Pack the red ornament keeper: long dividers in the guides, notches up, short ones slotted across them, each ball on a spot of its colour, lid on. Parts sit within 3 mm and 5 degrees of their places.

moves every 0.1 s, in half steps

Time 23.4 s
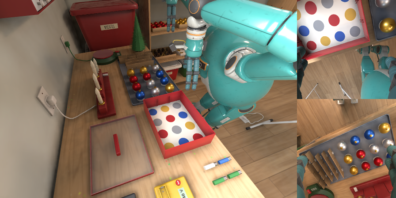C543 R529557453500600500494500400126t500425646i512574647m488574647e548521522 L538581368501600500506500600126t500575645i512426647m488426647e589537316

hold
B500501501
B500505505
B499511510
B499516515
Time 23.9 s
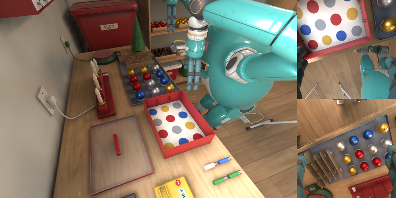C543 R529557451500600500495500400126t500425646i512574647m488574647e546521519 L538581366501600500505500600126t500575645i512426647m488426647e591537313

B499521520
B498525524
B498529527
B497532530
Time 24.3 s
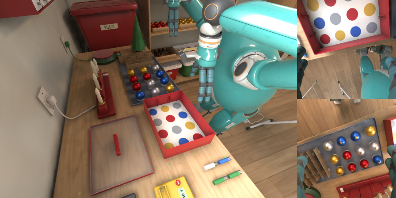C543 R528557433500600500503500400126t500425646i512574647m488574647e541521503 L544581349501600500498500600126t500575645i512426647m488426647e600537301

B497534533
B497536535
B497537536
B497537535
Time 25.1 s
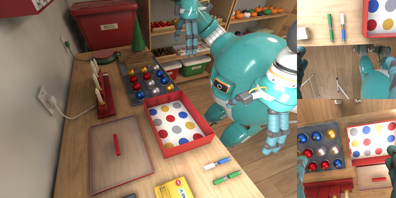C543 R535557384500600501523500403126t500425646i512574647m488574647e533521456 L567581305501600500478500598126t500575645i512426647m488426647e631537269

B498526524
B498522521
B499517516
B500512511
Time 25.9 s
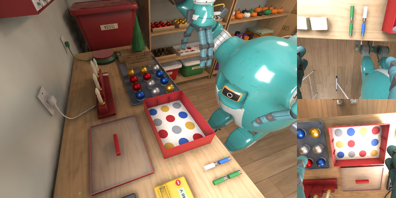C543 R539557367500600500530500405126t500425646i512574647m488574647e533521438 L578581291501600500471500596126t500575645i512426647m488426647e644537259

hold
hold
R490506520t500507500i500493500m500493500 L497500500502492501500
R480514543498500499500t500512500i500488500m500488500 L495500504503484500500
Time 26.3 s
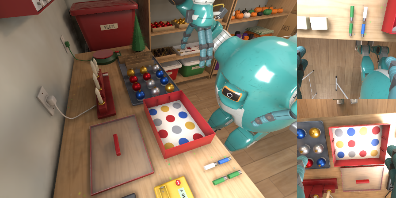C543 R539557367500600500530500405126t500425646i512573647m488573647e532522440 L578581290501600500470500595126t500575645i512426647m488426647e644537260

R468522566t500511500i500489500m500489500 L491500506503476500500
R461528583497500500500t500509499i500490499m500490499e493530587 L490498507504468501500
R456532592497500500500t500507500i500489500m500489500e499534599 L488498506504464501500
R457532595497500498500t500506500i500489500m500489500e504540598 L489500504504464501500
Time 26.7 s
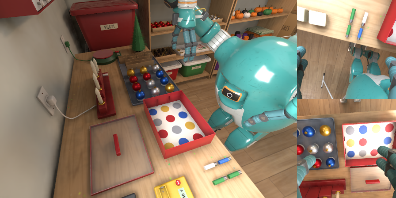C543 R532563382500600498530498405102t500439646i512558647m488558647e530528457 L576581292500600503452497587126t500575645i512426647m488426647e644533262

R455532596t500506500i500488500m500488500e511542596 L489500504506464502500
R454534598498500499500t500507500i500489500m500489500 L488500506506464502500
R454534598497500500500t500507500i500489500m500489500 L488498506504464501500
R454534598t500508500i500488500m500488500 L490500507504464501500
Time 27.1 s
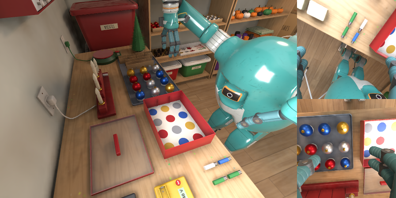C543 R521571406502600495530495405078t500448646i512543647m488543647e534538478 L573581293498600507428494569126t500575645i512426647m488426647e645530265

R455532596498500499500t500509500i500488500m500488500 L490500507504464501500e499494504
R454532595498500499500t500509500i500488500m500488500 L489500504504464501500e495504496
R454534595498500499500t500509500i500488500m500488500 L488500503506464502500e497502498
R455534596498500499500t500510500i500488500m500488500 L488500506506464502500e497502498
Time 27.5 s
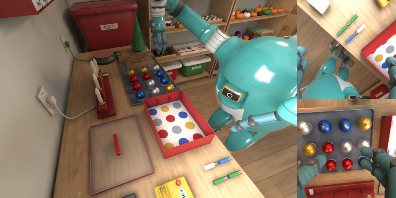C543 R512577424503600493530493405056t500457646i512531647m488531647e541547492 L571581294495599509414491549126t500575645i512426647m488426647e644530266

R455532596497500500500t500512500i500487500m500487500 L490500507506464499500e495502496
R454534598497500500500t500512500i500493500m500493500 L488500506507464498500e494498501
R455534596t500513500i500494500m500494500 L488498506507464498500
R455534596498500499500t500513500i500496500m500496500 L488500506507464498500e496494505
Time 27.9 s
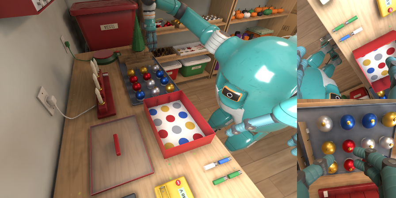C543 R501585447503600491530490405028t500473646i512518647m488518647e550552501 L568581296493599512403490521126t500575645i512426647m488426647e643529266

R455532596497500500500t500503499i500497499m500497499 L488500506508464499500e494504495
R455532596497500500500t500508497i500491497m500491497 L488500506508464499500e495502496
R455532596t500503499i500498499m500498499 L489500504508464496500e494500498
R455534596498500499500t500509498i500495499m500495499 L489500504508466496500e494504495
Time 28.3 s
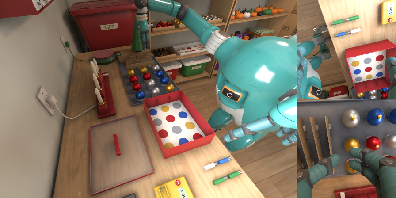C543 R491592467504599488530487406012t500482644i512512645m488512645e554555505 L566581297491598516401492493126t500575645i512426647m488426647e642529266

R455534596t500512496i500493497m500493497 L488500506508464499500e496500499
R455534596497498500500t500500501i500503501m500503501 L488500506508464499500e500492507
R455534596 L490500507508464496500e498496503
R455534596497500500500t500494503 L488500506508464496500e494504495
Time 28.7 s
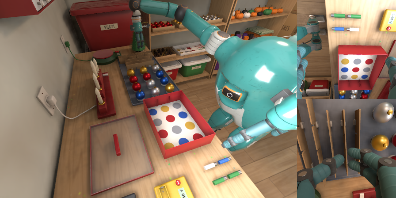C543 R482599488505599486531485406008t500486644i512512645m488512645e552556504 L563581298488598519406495466126t500575645i512426647m488426647e641528266

R456532592 L489500504507466498500e497502498
R458534586497500500500 L489500504507470498500
R463548572 L492500504507474498500e499500502
R471560556 L492500504506480499500e496510489
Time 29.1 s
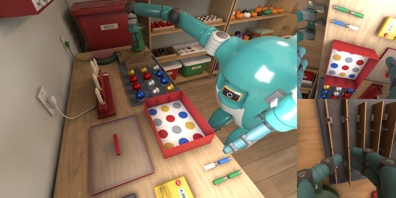C543 R474606505506598483530482406013t500484645i512514646m488514646e541559497 L561581299486597520415499447126t500575645i512426647m488426647e641528266

R483554530 L496500502503488500500e496510489
R492538511
R498522503
L502500501
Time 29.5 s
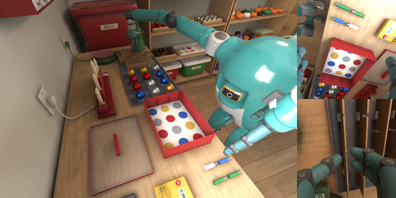C543 R471616511505598483531482406013t500484645i512514646m488514646e538563495 L560581300485597521419500441126t500575645i512426647m488426647e640529265

hold
hold
R498510496
R498518493501500498500
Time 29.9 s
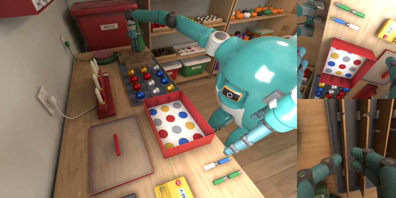C543 R470618511505598483530483406013t500484645i512514646m488514646e538563496 L560581300485597521419500441126t500575645i512426647m488426647e640529265

R499522494
R500520497
R500518500
R500514500
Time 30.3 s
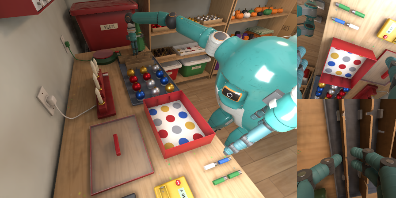C543 R470622510506598484530483406013t500484645i512514646m488514646e538564496 L560581300485597521419500441126t500575645i512426647m488426647e640530265

R500510500
hold
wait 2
Rt500504500i500496500m500496500
hold
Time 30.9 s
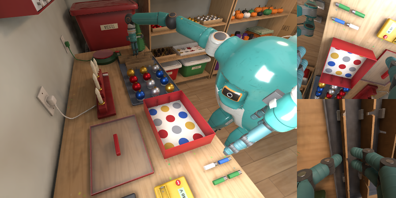C543 R470623510506598484530483406012t500484645i512514646m488514646e538564496 L560581300485597521419500441126t500575645i512426647m488426647e640530265

Rt500505500i500496500m500496500
Rt500505500i500496500m500496500
Rt500504500i500496500m500496500
Rt500505500i500496500m500496500
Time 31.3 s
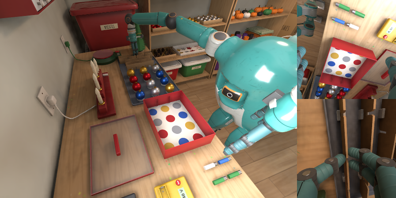C543 R470623510506598484530483406001t500490645i512509646m488509646e538564496 L560581300485597521419500441126t500575645i512426647m488426647e640529265

Rt500499500i500495500m500495500
Rt500503499i500498499m500498499
Rt500508496i500495497m500495497
Rt500514493i500493496m500493496
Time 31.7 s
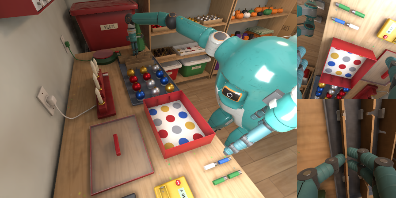C543 R470623510506598484530483406000t500490646i512507647m488507647e538564496 L560581300485597521419500441126t500575645i512426647m488426647e640529265

Ri500492496m500492496
hold
Ri500491496m500491496
hold
R500492500
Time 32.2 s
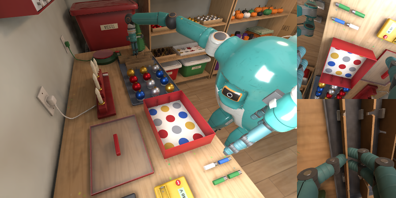C543 R470623510506599484530483406000t500492645i512507646m488507646e538564496 L560581300485597521419500441126t500575645i512426647m488426647e640529265

R500482500
R500472500
R500470500
R500460497
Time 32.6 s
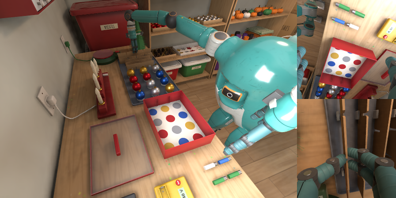C543 R470618510506598484530483406000t500492645i512507646m488507646e538563496 L560581300485597521419500441126t500575645i512426647m488426647e640529265

R501444498
R503430490
R508424473e510466497
R512442454500492500500
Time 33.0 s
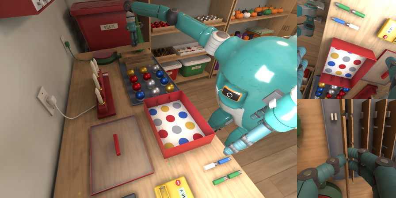C543 R471602506505599484531483406000t500492645i512507646m488507646e538558494 L560581300485597521419500441126t500575645i512426647m488426647e640529265

R517468440500480500500
R519490427500474500500
R523498412500472500500
R527500400500472500500
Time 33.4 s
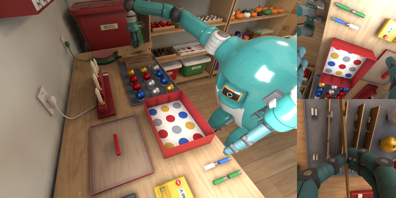C543 R476600489508599486549484414000t500492645i512507646m488507646e545556499 L560581300485597521419500441126t500575645i512426647m488426647e640529265

R528500396498472499500
R529500394498472499500
R528500396500472500500
R528500396500472500500
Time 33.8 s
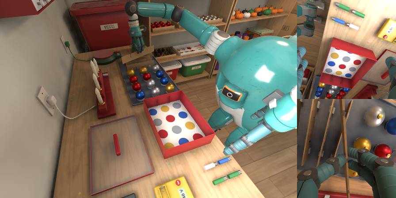C543 R483600467511599489565485426000t500492645i512507646m488507646e546555500 L560581300485597521419500441126t500575645i512426647m488426647e640529265

R528500396498472499500e485488484
R528500396498472499500
R528498396500472500500
R528500396500472500500
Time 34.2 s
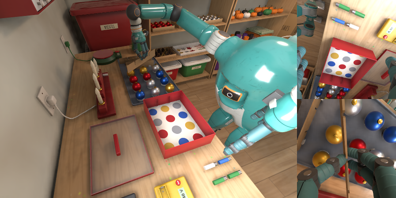C543 R489600445513599492579485441000t500492645i512507646m488507646e542553495 L560581300485597521419500441126t500575645i512426647m488426647e640529265

R528500396500472500500
R528500396500472500500
R528500396500472500500e460486450
R528500396501472498500e460482443
